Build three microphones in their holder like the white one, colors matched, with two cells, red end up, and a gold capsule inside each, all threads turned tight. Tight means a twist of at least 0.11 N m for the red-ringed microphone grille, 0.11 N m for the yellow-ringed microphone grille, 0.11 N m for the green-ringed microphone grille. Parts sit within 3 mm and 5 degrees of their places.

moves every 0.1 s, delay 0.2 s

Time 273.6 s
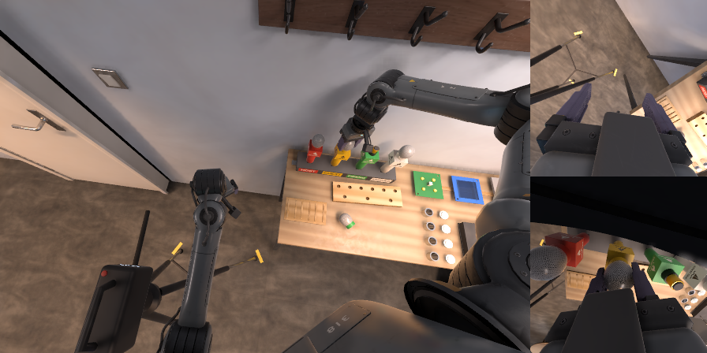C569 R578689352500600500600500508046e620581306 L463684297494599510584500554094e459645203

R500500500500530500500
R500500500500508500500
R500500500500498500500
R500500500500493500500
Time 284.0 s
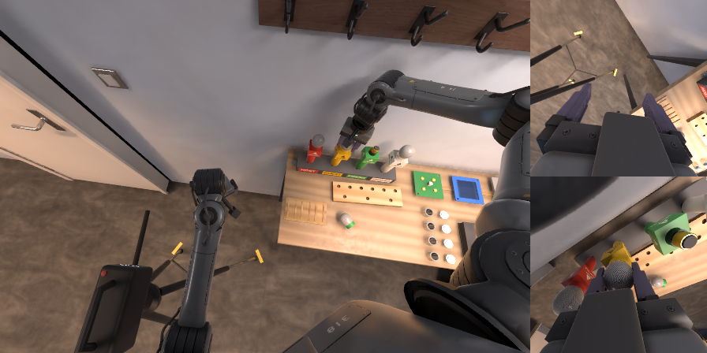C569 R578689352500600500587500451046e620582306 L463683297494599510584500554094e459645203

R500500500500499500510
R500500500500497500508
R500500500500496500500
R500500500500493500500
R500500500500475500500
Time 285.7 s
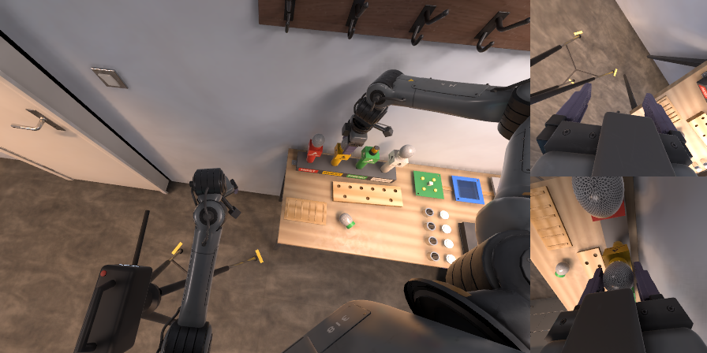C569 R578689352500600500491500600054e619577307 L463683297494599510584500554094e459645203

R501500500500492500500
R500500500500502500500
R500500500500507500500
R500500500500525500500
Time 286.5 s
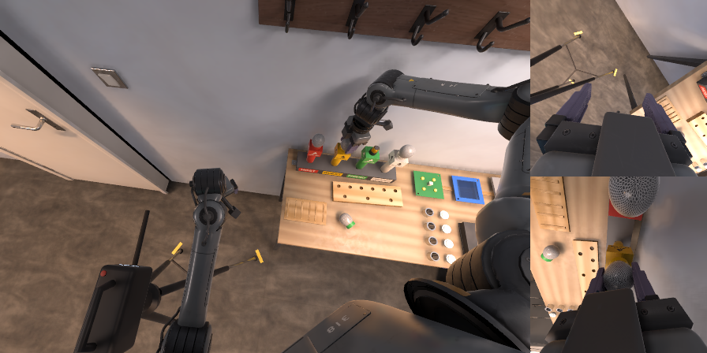C569 R578689352500600500503500600046e619579307 L463683297494599510584500554094e459645203

R500500501500554500500
R500500501500554500500
R500500500500554500500
R501500500500554500500
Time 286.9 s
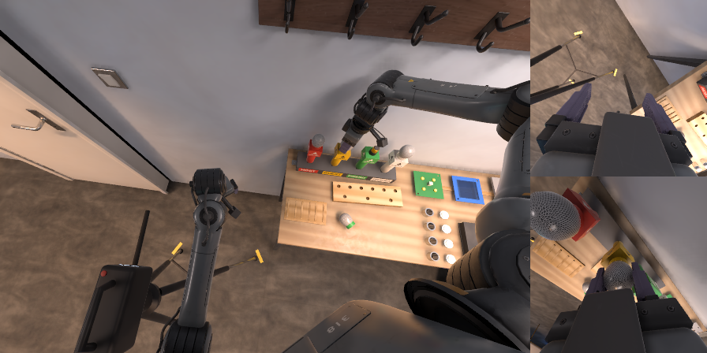C569 R578689352500600500576500565046e619579307 L463683297494599510584500554094e459645203

R500500500500554500500
R500500500500554500500
R500500500500550500510
R500500500500530500508
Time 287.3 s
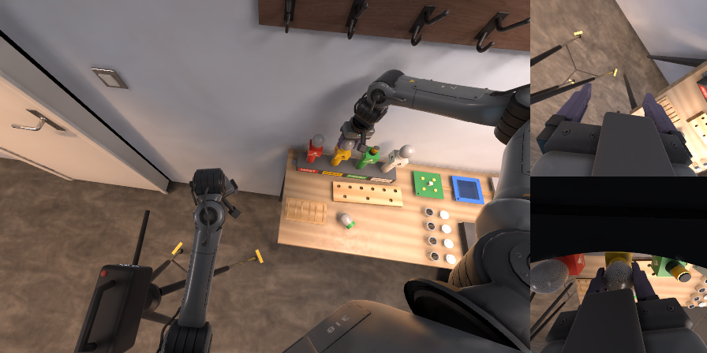C569 R578689352500600500599500487046e620581306 L463683297494599510584500554094e459645203

R500500500500508500500
R500500500500498500500
R500500500500493500500
R500500500500475500500e499496502
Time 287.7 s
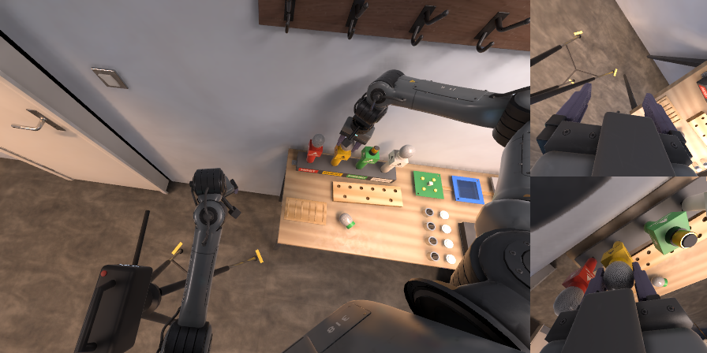C569 R578689352500600500588500453054e620582306 L463683297494599510584500554094e459645203

R500500500500456500500
R500500500500447500500
R500500500500446500500
R500500500500446500500
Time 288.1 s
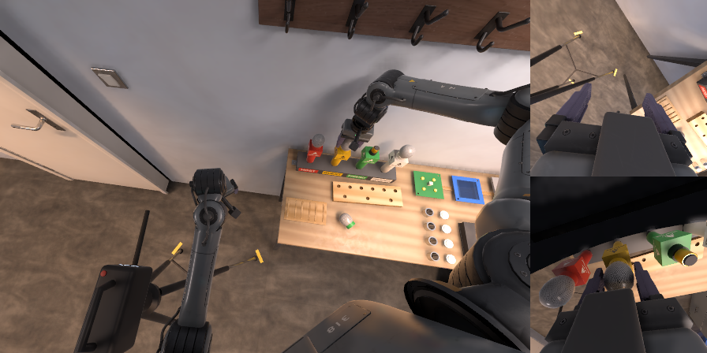C569 R578689352500600500600500499054e620580306 L463683297494599510584500554094e459645203

R500500500500446500500
R500500500500446500500e498496502
R500500500500446500500
R500500500500445500500
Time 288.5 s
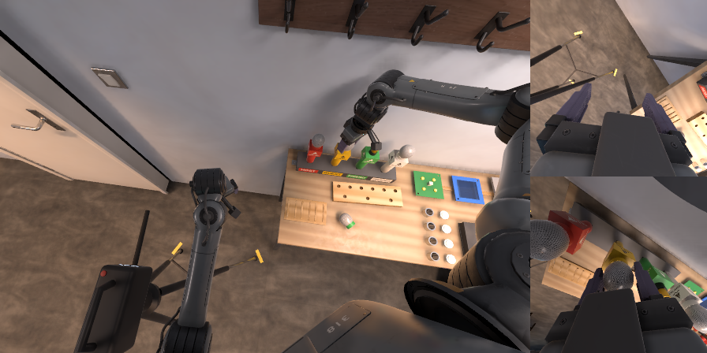C569 R578689352500600500568500573054e619579307 L463683297494599510584500554094e459645203

R500500500500445500500
R500500500500446500500e498495503
R500500500500450500490
R500499500500471500500
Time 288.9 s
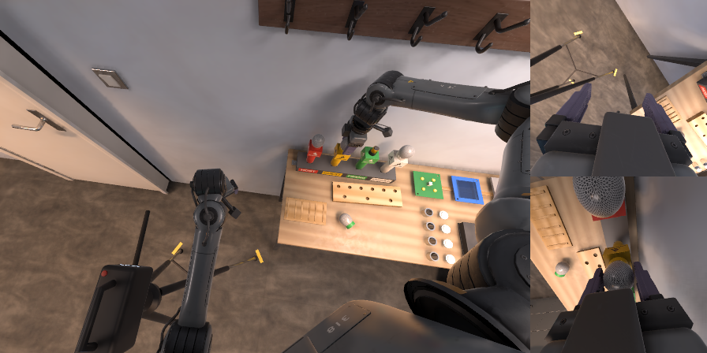C569 R578690352500600500490500600054e619578307 L463684297494599510584500554094e459645203

R500500500
R500500500500502500500
R500500500500507500500
R500500500500525500497
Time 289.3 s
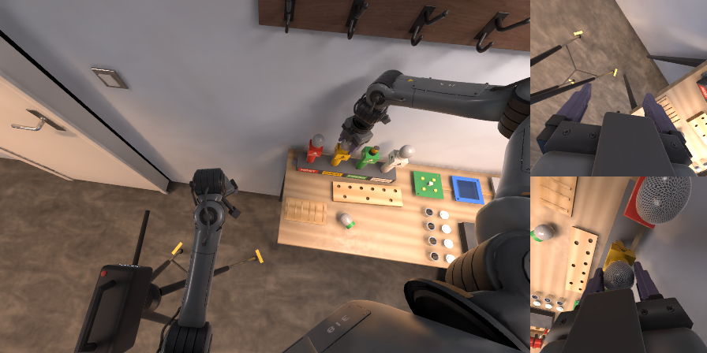C569 R578689352500600500456500590046e619577308 L463683297494599510584500554094e459645203

R500500500500545500500
R500500500500553500500
R500500500500554500500
R500500500500554500500
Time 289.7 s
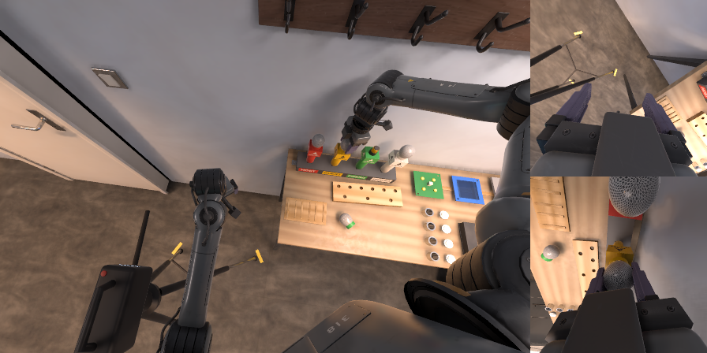C569 R578689352500600500503500600046e619579307 L463683297494599510584500554094e459645203

R500500501500554500500e500500500
R500500501500554500500
R500500501500554500500
R500500500500554500500
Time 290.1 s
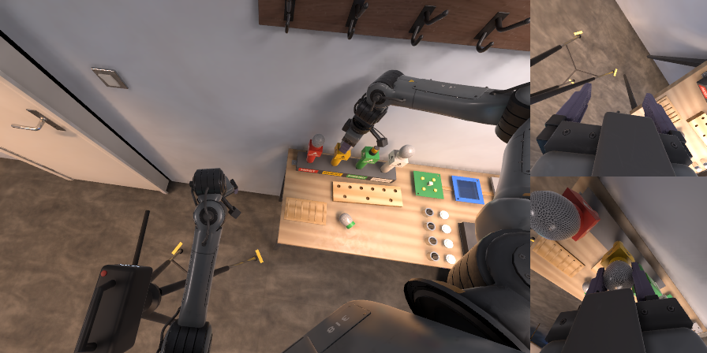C569 R578689352500600500576500565046e619579307 L463683297494599510584500554094e459645203

R500500500500555500500
R500500500500554500500
R500500500500550500500
R500500500500531500500
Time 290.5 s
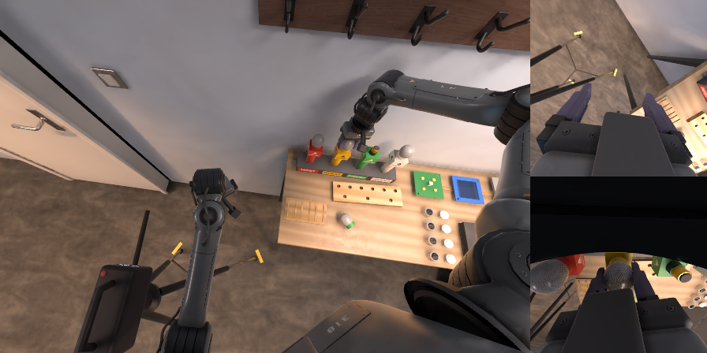C569 R578689352500600500599500487046e620581306 L463683297494599510584500554094e459645203

R500500500500511500500
hold
hold
R501500500500498500508
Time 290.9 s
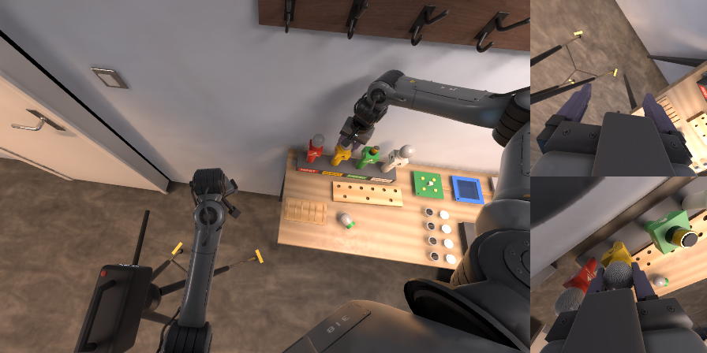C569 R577689352500600500587500451046e620582305 L463683297494599510584500554094e459645203

R501500500500497500500e499495502
R500500500500497500500e498498502
R500500500500493500500e499500501
R500500500500476500500
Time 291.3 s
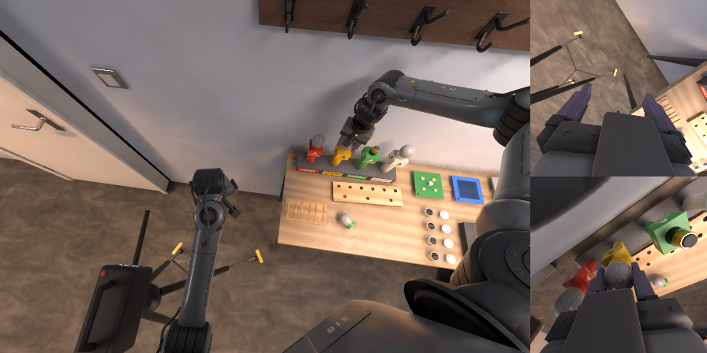C569 R578689352500600500588500453046e620581306 L463683297494599510584500554094e459645203

R500499501500459500500
R500500499500452500500
R500500500500450500500
R500500500500450500500
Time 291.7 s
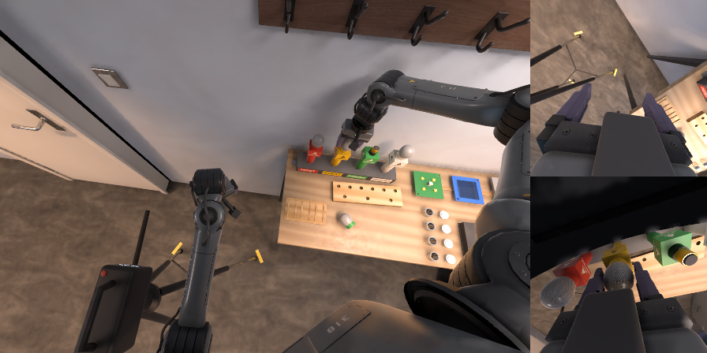C569 R578689352500600500600500496054e620581306 L463683297494599510584500554094e459645203

R500500500500450500500
R500500500500450500500e498494503
R500500500500450500500
R500500500500450500500
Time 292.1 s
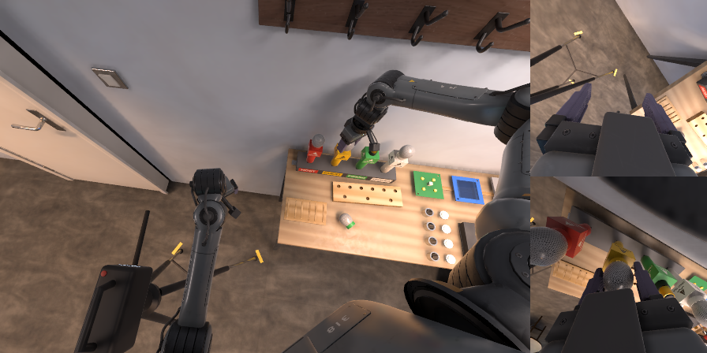C569 R578689352500600500575500567054e619579307 L463683297494599510584500554094e459645203

R500501499500450500500
R500500500501450500500
R499499501501454500490
R500500500500473500500
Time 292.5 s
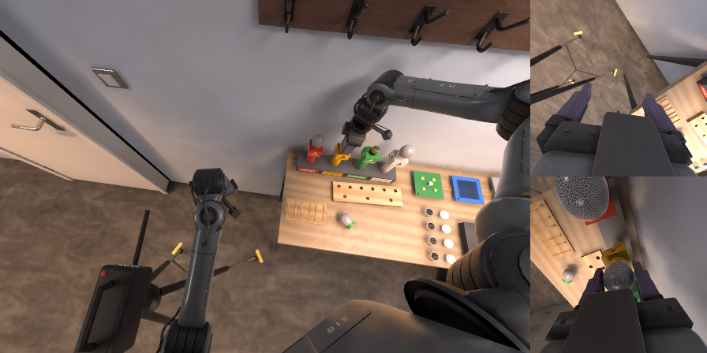C569 R578689352500600500507500600054e619578307 L463683297494599510584500554094e459645203

hold
R500500500500501500500
R500500500500507500500
R500500500500523500500
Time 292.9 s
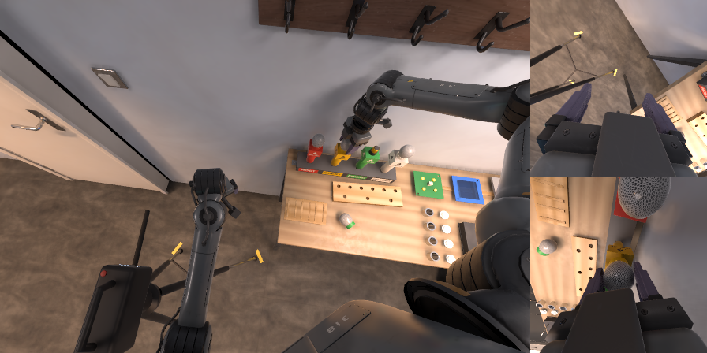C569 R578689352500600500474500597046e619578307 L463683297494599510584500554094e459645203

R500500500500539500496
R500500500500546500500
R500500500500547500500e499499501
R500500500500547500500
